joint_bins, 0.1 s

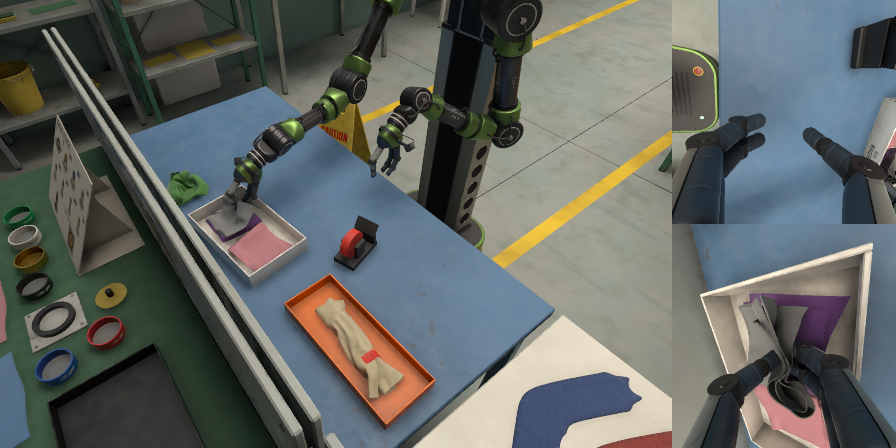R joints -14 37 55 -26 -25 -152, 834 -66 56, 49 3 -87, -87 -4 -50, 0, tips 0 -10 146, 12 4 148, -12 5 147. L joints -26 -17 139 -27 -70 -153, 429 129 107, 30 2 -95, 95 6 30, 40, tips 0 29 145, 12 -28 147, -12 -28 146. Torso joints 578. Base. Camera 1140 888 944, -40 -57 -72, -80 60 -3

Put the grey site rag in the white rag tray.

128 128 127 127 129 129 0 128 128 128 128 128 128 128 128 128 128 128 128 128 128 128 82 128 128 128 128 128 128 128 128 128 128 128 128 128
